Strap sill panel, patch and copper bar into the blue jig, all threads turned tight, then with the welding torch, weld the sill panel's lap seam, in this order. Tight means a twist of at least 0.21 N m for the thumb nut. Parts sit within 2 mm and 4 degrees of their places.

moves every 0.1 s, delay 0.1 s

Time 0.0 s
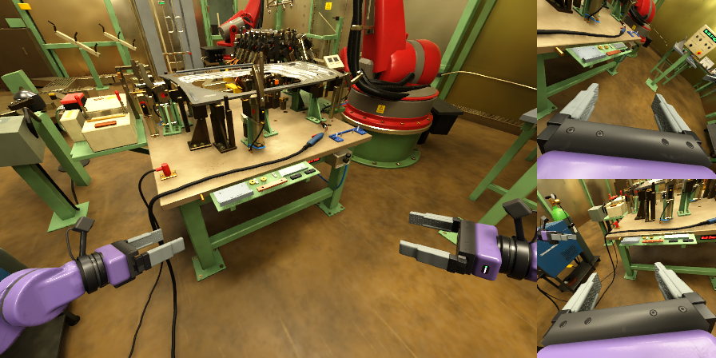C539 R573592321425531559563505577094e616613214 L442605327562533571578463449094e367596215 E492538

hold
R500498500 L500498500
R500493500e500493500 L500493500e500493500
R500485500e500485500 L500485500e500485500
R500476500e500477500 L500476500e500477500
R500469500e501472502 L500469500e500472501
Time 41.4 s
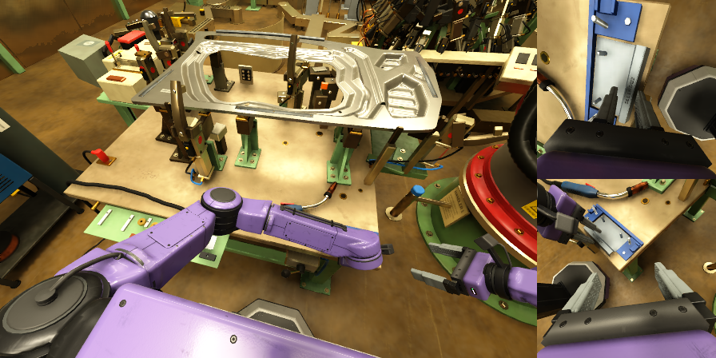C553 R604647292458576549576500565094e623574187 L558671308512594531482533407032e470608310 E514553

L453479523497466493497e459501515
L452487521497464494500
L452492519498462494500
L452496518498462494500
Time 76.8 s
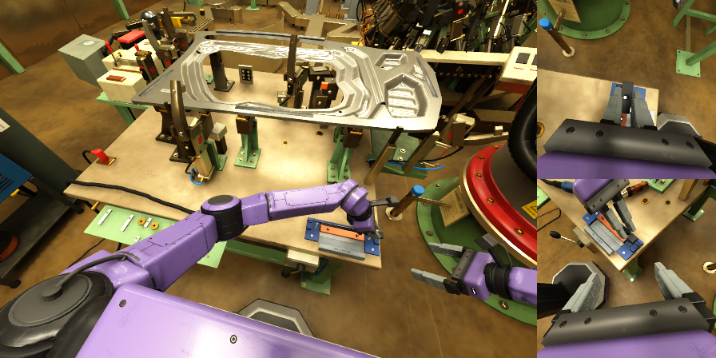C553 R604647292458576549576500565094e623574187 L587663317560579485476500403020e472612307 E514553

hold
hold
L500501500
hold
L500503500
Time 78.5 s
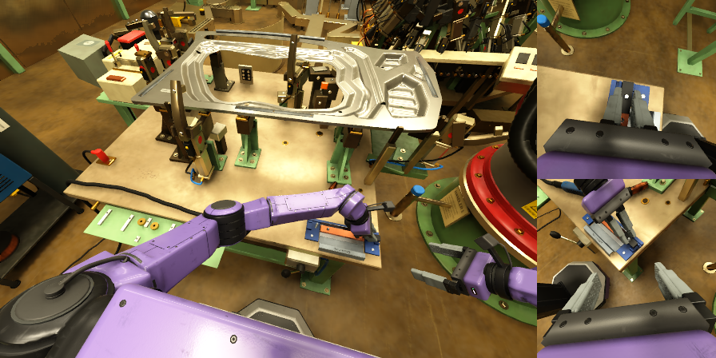C553 R604647292458576549576500565094e623574187 L587670317560579485475500403020e474614305 E514553

L500507500
L500505500
L500503500
hold
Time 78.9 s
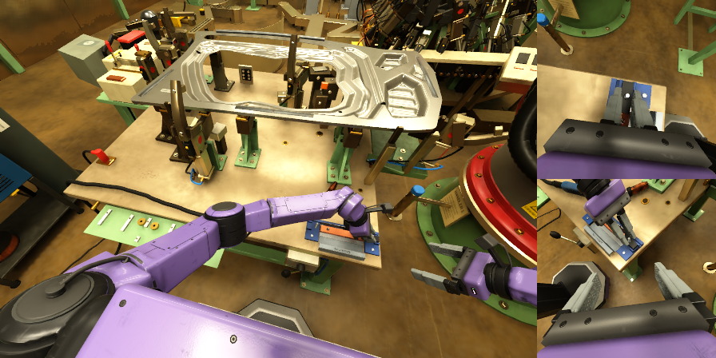C553 R604647292458576549576500565094e623574187 L587672317560579485476500403020e474615304 E514553

hold
hold
L500500500500500500510
L500500500500500500507
hold
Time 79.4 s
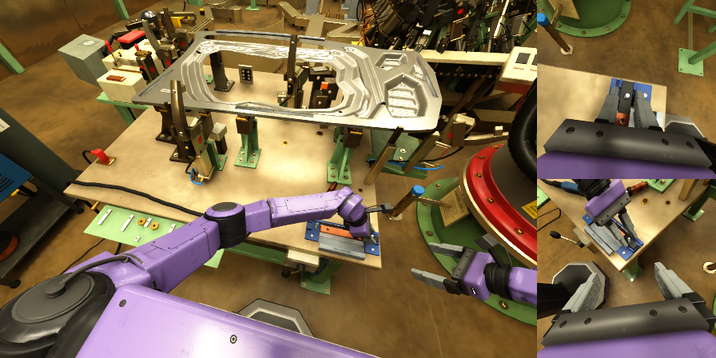C553 R604647292458576549576500565094e623574187 L587672317560579485476500403029e474615304 E514553

hold
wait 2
L495489501
L489479502
L472472506e465501518
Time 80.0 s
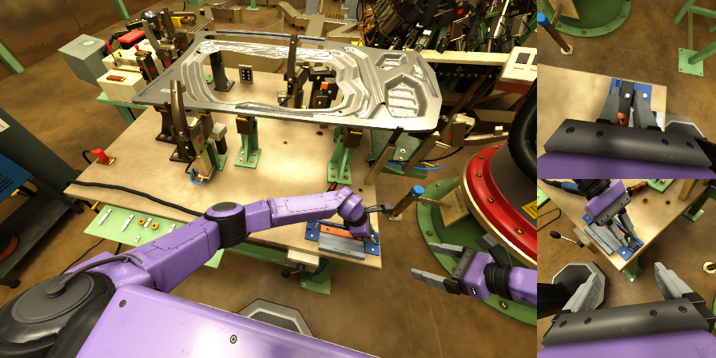C553 R604647292458576549576500565094e623574187 L586671318560579485476500403027e472614305 E514553

L455472509
L442478510
L436486508500500500503
L432493506
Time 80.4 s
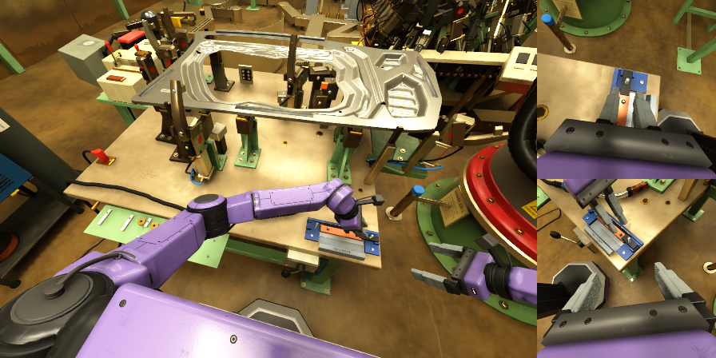C553 R604647292458576549576500565094e623574187 L573662320560579485476500403027e455615312 E514553

L429498505
L427500505
L425502504e429500494
L425502504
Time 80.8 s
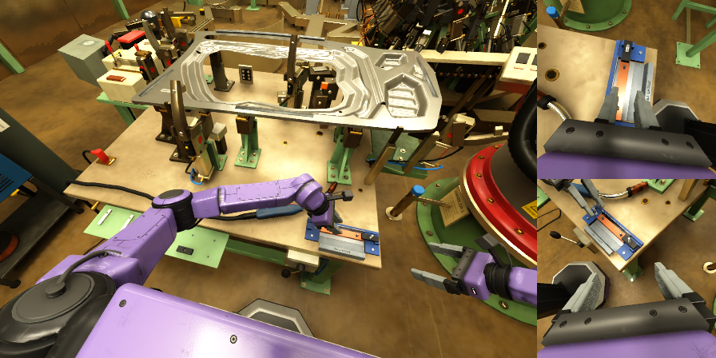C553 R604647292458576549576500565094e623574187 L551661322560579486476501403030e433615313 E514553

L424502504
L425502505499501500503
L425502505
L425502505e437483475
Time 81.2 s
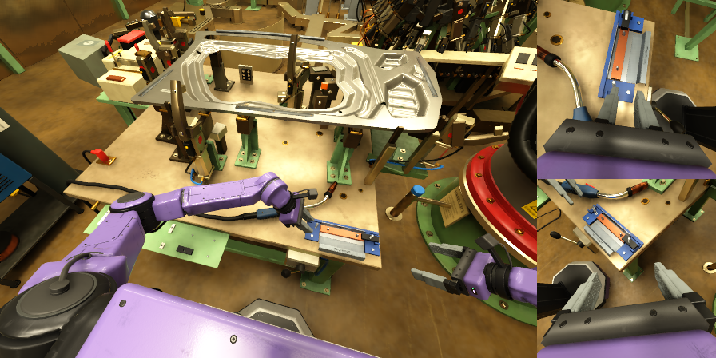C553 R604647292458576549576500565094e623574187 L528662324560579485476500403033e411612309 E514553

L425502505e440480471
L425501505e443476469
L424501504e447471468
L424502504e451468467
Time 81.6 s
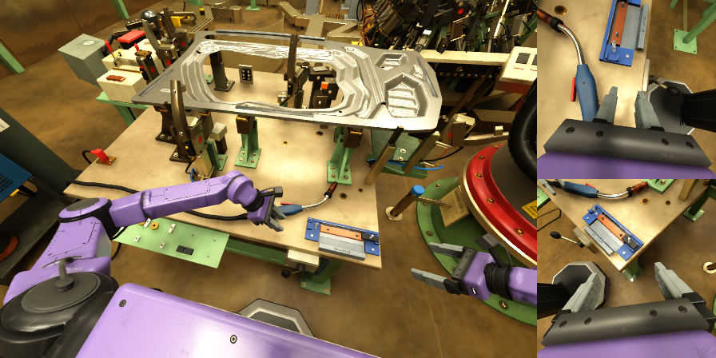C553 R604647292458576549576500565094e623574187 L504662326560578485476500403033e393605300 E514553

L425501505500500500503e456465466
L425502505e461463466
L425501505e467463467
L425502505
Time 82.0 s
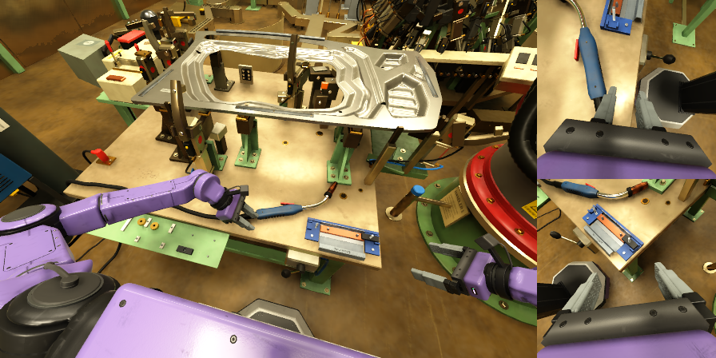C553 R604647292458576549576500565094e623574187 L481663327560578485476500403036e380594289 E514553

L425501506
L425502506
L425501506500500500503
L425502505
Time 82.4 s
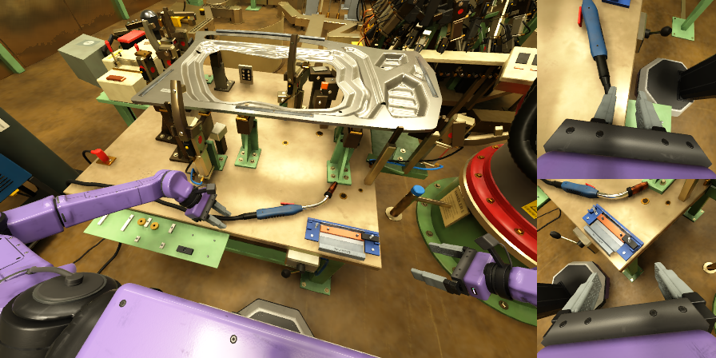C553 R604647292458576549576500565094e623574187 L461663329560578485476500403036e374585282 E514553

L425502505
L426503505
L426504505
L426504505
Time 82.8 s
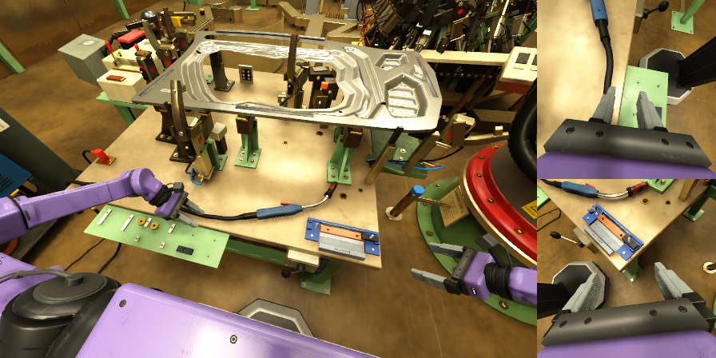C553 R604647292458576549576500565094e623574187 L437664331560578485476500403039e371576276 E514553

L426504505
L425504505
L426505505
L426505505
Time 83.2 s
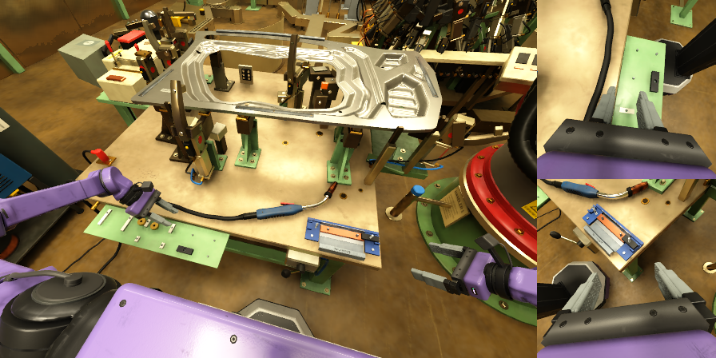C553 R604647292458576549576500565094e623574187 L414665333560578485476500403039e370573273 E514553

L429505505
L442504504
L458503502
L475502502
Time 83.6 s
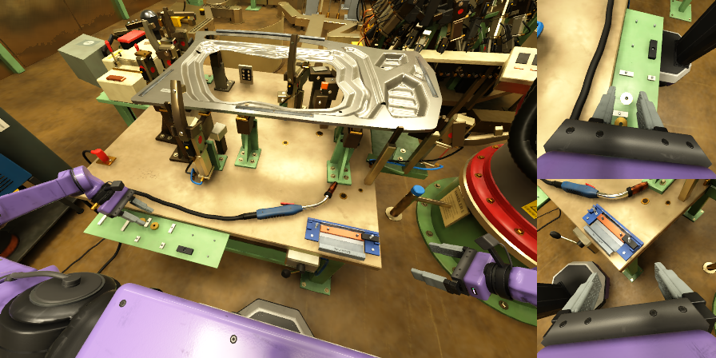C553 R604647292458576549576500565094e623574187 L391666334561578485476500403039e371576274 E514553

L486501501
hold
L497500500
hold
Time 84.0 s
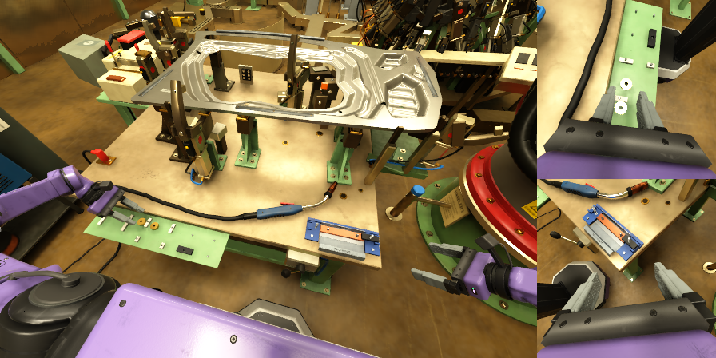C553 R604647292458576549576500565094e623574187 L385667335560578485476500403039e371578276 E514553

L499500500
hold
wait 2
L509510498
L518519496
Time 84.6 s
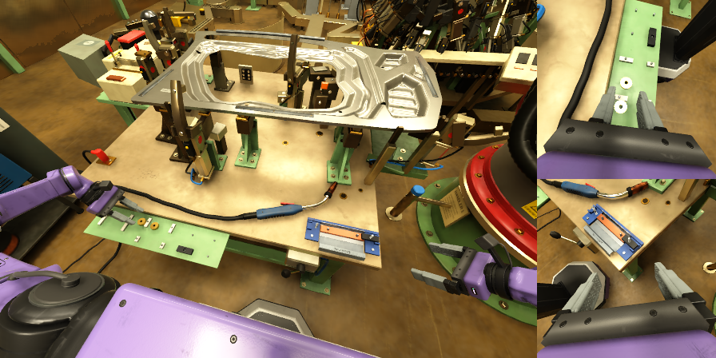C553 R604647292458576549576500565094e623574187 L384667335560578485476500403039e371578276 E514553

L524526495
L525527495500500501500
L522526496
L520523495
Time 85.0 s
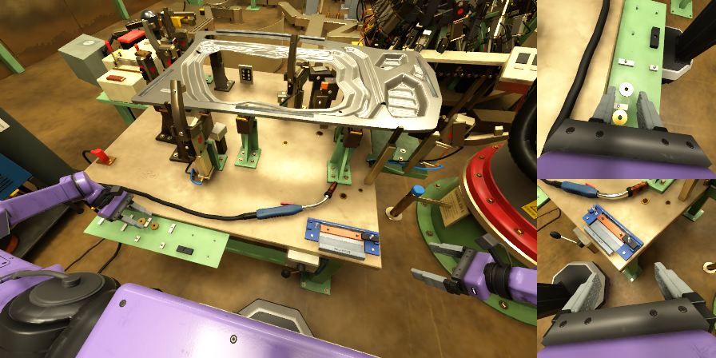C553 R604647292458576549576500565094e623574187 L391675333560579485476500403039e372580277 E514553

L514518497
L509512497
L505507498
hold
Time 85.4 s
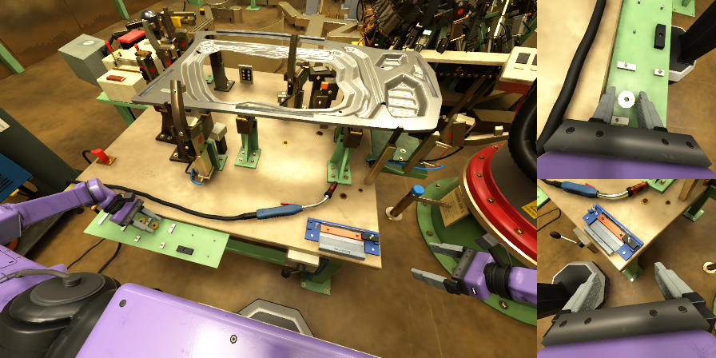C553 R604647292458576549576500565094e623574187 L396680332560579485476500403039e372582278 E514553

L501501500
hold
L500500500500500500461
hold
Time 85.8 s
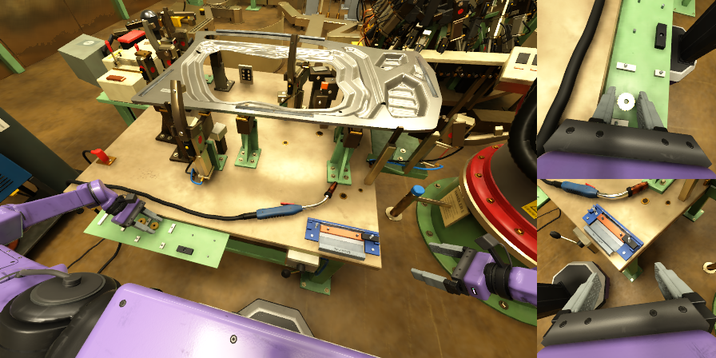C553 R604647292458576549576500565094e623574187 L396681332560579485476500403028e372582278 E514553

hold
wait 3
L500489500
L502478500
L512470501
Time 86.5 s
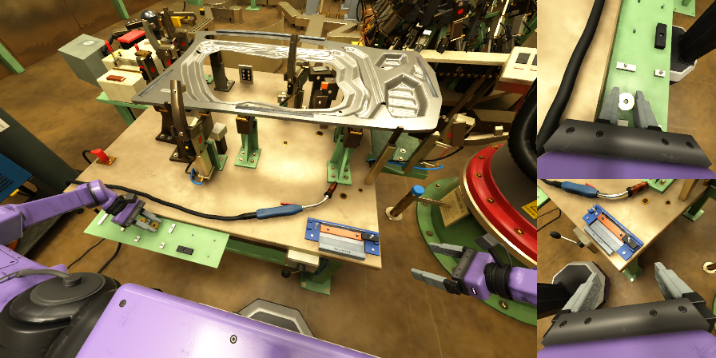C553 R604647292458576549576500565094e623574187 L396679332560579485476500403027e372580277 E514553

L524468502
L538470503
L548471504
L555474504
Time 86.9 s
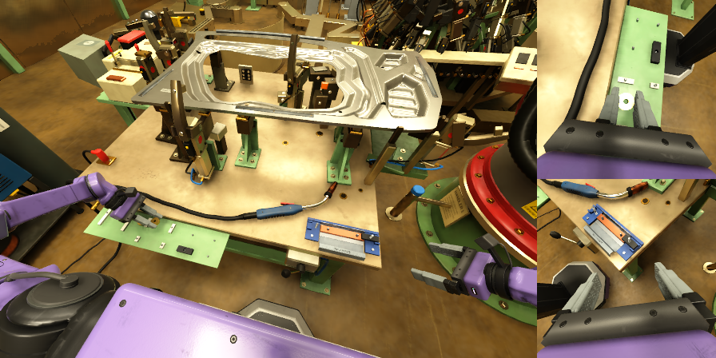C553 R604647292458576549576500565094e623574187 L404670333559579485476500403027e370575274 E514553

L560477505
L563483505
L565487505
L567491505
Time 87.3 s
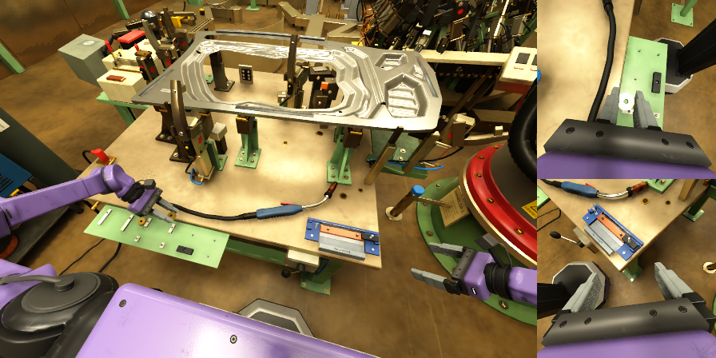C553 R604647292458576549576500565094e623574187 L422663334559579485476500403027e371576274 E514553

L569494505
L571495504
L572497502
L572497501e513525524
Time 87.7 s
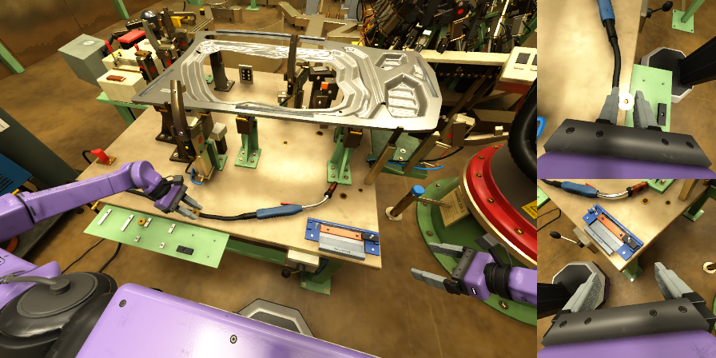C553 R604647292458576549576500565094e623574187 L444661336559579485476499403027e373581281 E514553

L571498499
L569498497
L567498495
L566498494
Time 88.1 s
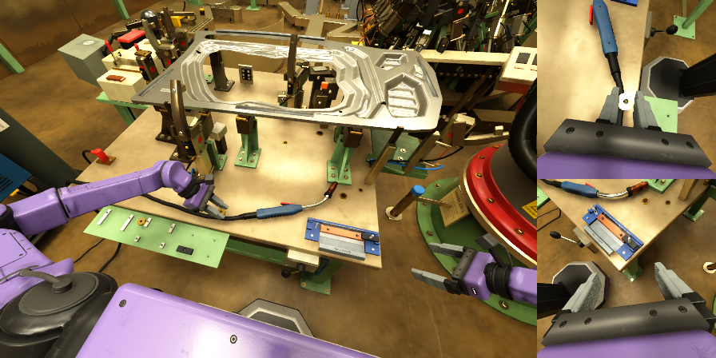C553 R604646292458576549576500565094e623574187 L466661335559579485476499403027e379589289 E514553

L566498492e526526527
L566499491
L567499490
L568499490
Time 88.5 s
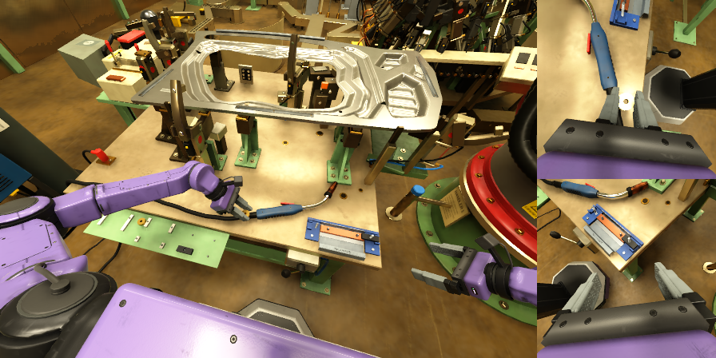C553 R604646292458576549576500565094e623574187 L487661333559579485476499403027e387597298 E514553

L568499490
L568499490e545523527
L568499490
L569499490
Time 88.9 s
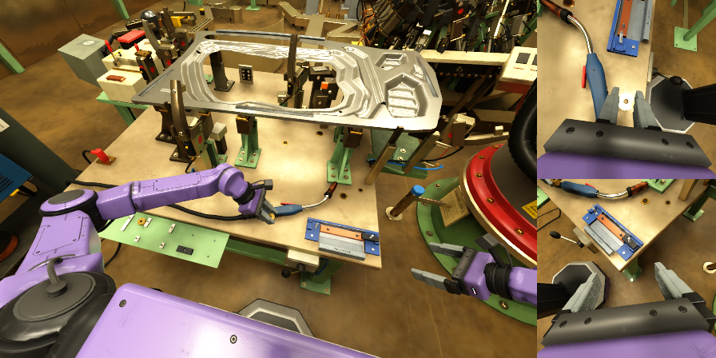C553 R604647292458576549576500565094e623574187 L509661329559579485476499403027e401604307 E514553

L569499490
L569499490
L568499489
L568499490e560511512
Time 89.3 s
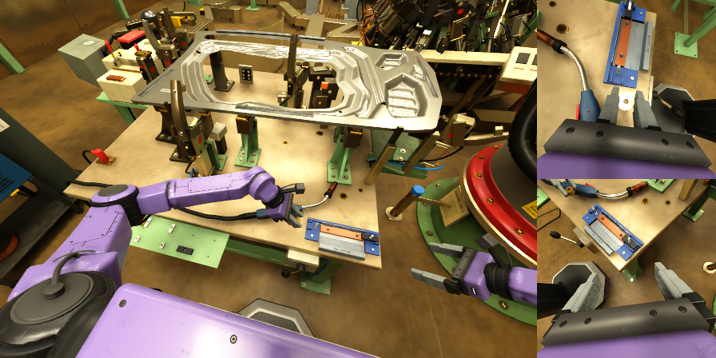C553 R604647292458576549576500565094e623574187 L530661326559579485476499403027e419609314 E514553

L568499490e562510508
L568499490
L568499490
L568499490
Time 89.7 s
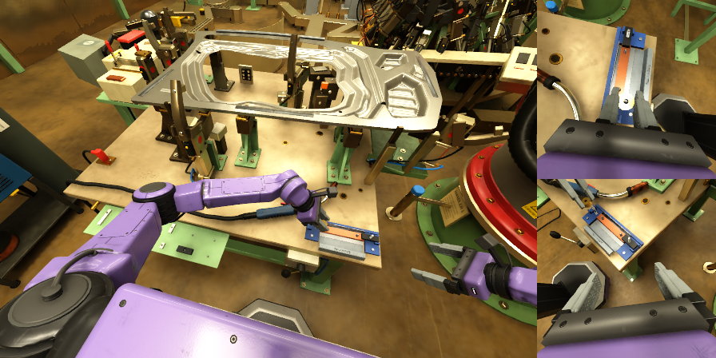C553 R604647292458576549576500565094e623574187 L552660323559579485476499403027e439611316 E514553

L568500490
L568500490
L566500490
L558505491
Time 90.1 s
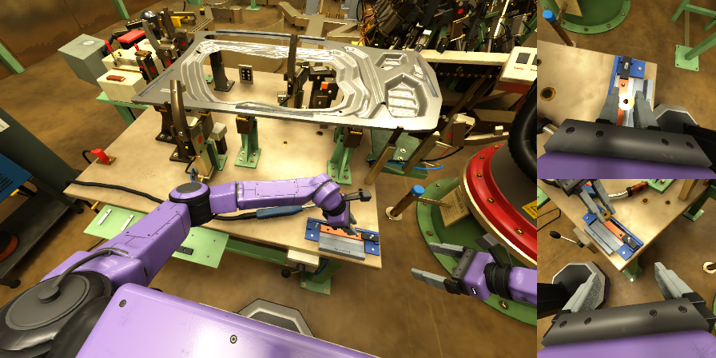C553 R604647292458576549576500565094e623574187 L573660320559579485476499403027e461610314 E514553

L547509492
L530510495
L516508498
hold
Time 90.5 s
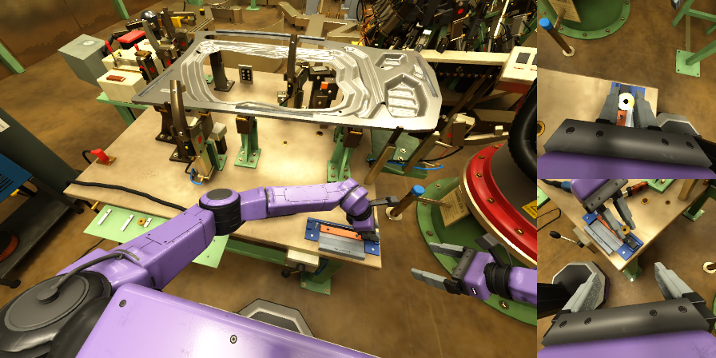C553 R604647292458576549576500565094e622574187 L588663317559579485476500403027e474609308 E514553

hold
hold
L499501500
hold
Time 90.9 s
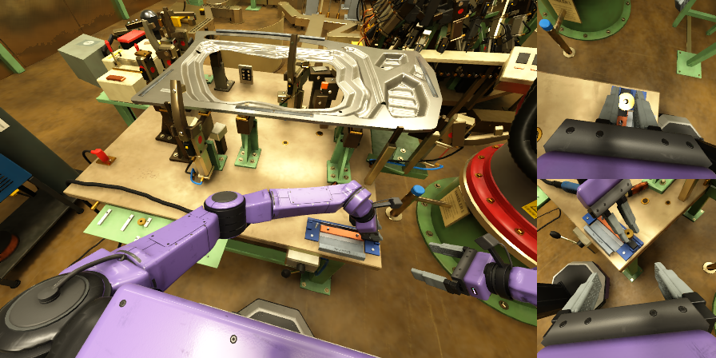C553 R604647292458576549576500565094e623574187 L589664317560579485476500403027e474609308 E514553

hold
L500500500
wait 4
L500500500
L500502500
L500504500
L500505500
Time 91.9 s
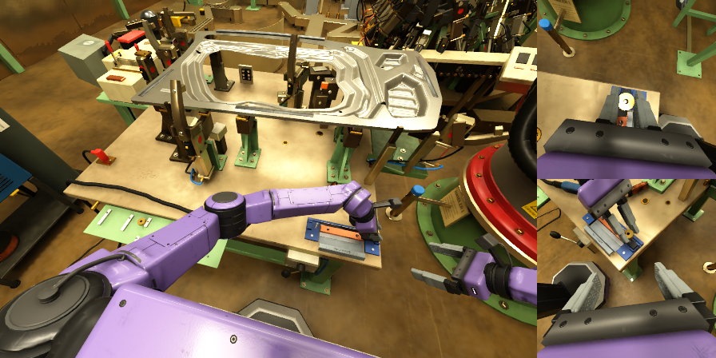C553 R604647292458576549576500565094e623574187 L589664317560579485476500403027e475609307 E514553

L500506500
L500506500
L500506500
L500507500
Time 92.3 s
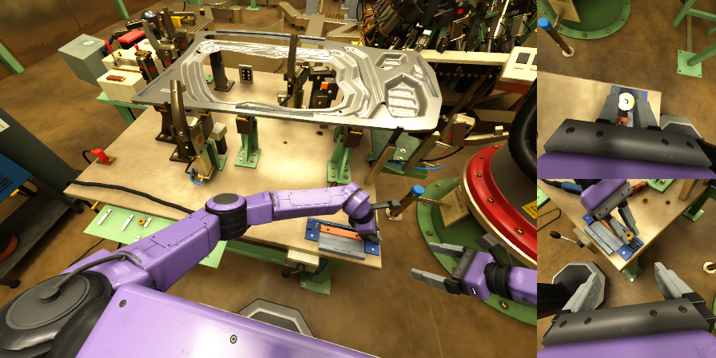C553 R604647292458576549576500565094e623574187 L589666317560579485476500403027e475610307 E514553

L500507500
L500506500
L499504500
hold
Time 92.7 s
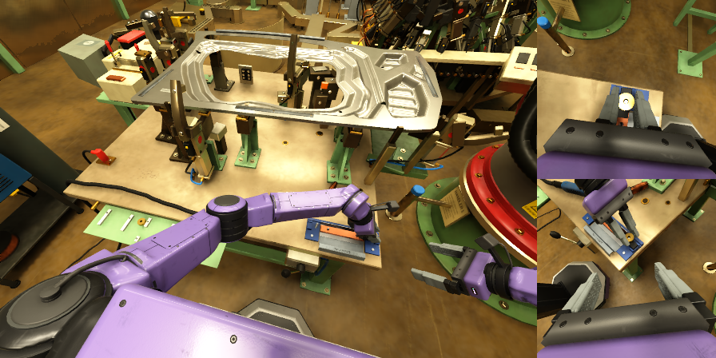C553 R604647292458576549576500565094e623574187 L589668317560579485476500403027e476611306 E514553

hold
hold
L500500500500500500511
hold
L500500500
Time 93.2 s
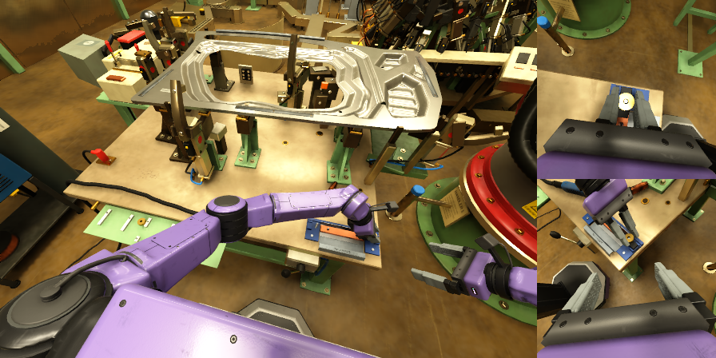C553 R604647292458576549576500565094e623574187 L589669317560579485476500403038e475611306 E514553

hold
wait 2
L495490501
L487482503
L468478506e462501520
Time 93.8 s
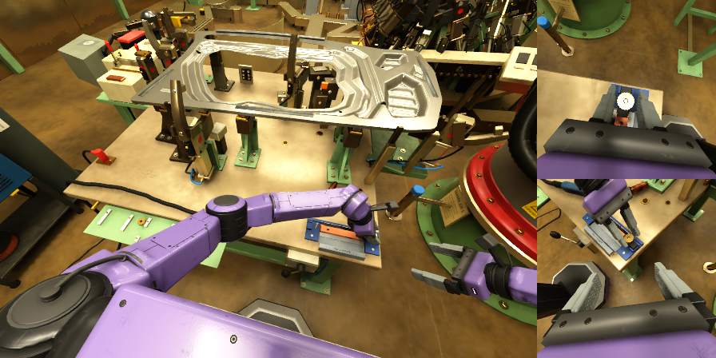C553 R604647292458576549576500565094e622574187 L587666317560579485476500403038e474610307 E514553

L450480507
L437486506
L431492503
L428497499
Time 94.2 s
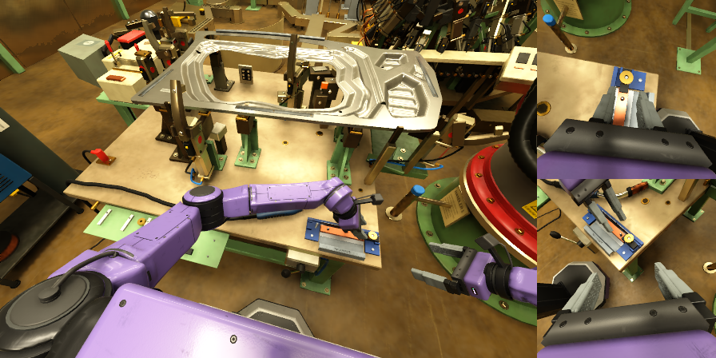C553 R604646292458576549576500565094e623574187 L571661319560579486476501403038e455611314 E514553

L426500497499500500497
L424501495e425502498
L423502495e425500492
L423502495e426496487
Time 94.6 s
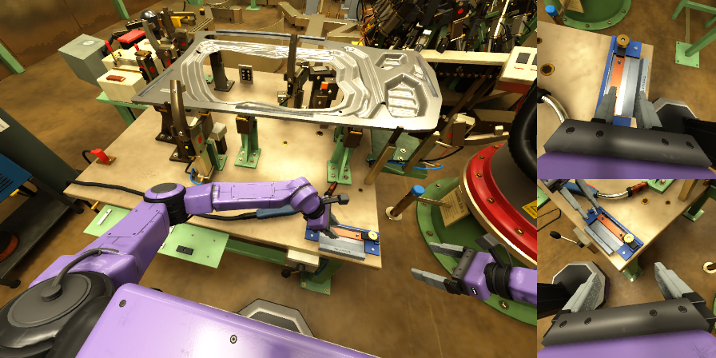C553 R604646292458576549576500565094e623574187 L548661319560579486477500403035e431612315 E514553

L423502496e428491483
L423502496e429486479
L423502496e431483474
L423501495e434479470
